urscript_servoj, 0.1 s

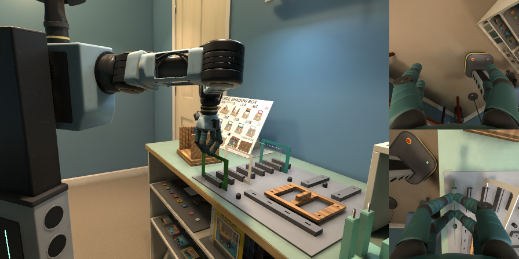R joints 72 109 -85 135 86 -78 65, 292 -395 938, 0 0 -100, 79 -62 0, 0, tips 19 -6 131, 19 7 131, -19 7 130, -19 -6 131. L joints -3 103 21 106 108 -104 111, 385 421 1133, 0 0 -100, 0 -100 0, 112, tips 19 66 131, 19 -66 131, -19 -66 131, -19 66 131. Torso joints 716. Base. Camera -534 -638 1203, 92 33 -21, 34 -94 2
servoj([1.2607, 1.8950, -1.4793, 2.3545, 1.4948, -1.3551, 1.1386]) # right
rq_move(255) # right
set_thumb([0.019, -0.006, 0.131]) # right
set_index([0.019, 0.007, 0.131]) # right
set_middle([-0.019, 0.007, 0.130]) # right
set_ring([-0.019, -0.006, 0.131]) # right
servoj([-0.0504, 1.7952, 0.3736, 1.8509, 1.8844, -1.8083, 1.9363]) # left
rq_move(0) # left
set_thumb([0.019, 0.066, 0.131]) # left
set_index([0.019, -0.066, 0.131]) # left
set_middle([-0.019, -0.066, 0.131]) # left
set_ring([-0.019, 0.066, 0.131]) # left
set_torso([0.716])
set_base([0.000, 0.000, 0.0000])

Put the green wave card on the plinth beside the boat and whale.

servoj([1.2631, 1.8970, -1.4755, 2.3554, 1.4990, -1.3593, 1.1371]) # right
set_thumb([0.019, 0.002, 0.127]) # right
set_index([0.019, -0.007, 0.125]) # right
set_middle([-0.019, -0.004, 0.125]) # right
set_ring([-0.019, 0.006, 0.125]) # right
set_base([0.000, 0.000, -0.0004])
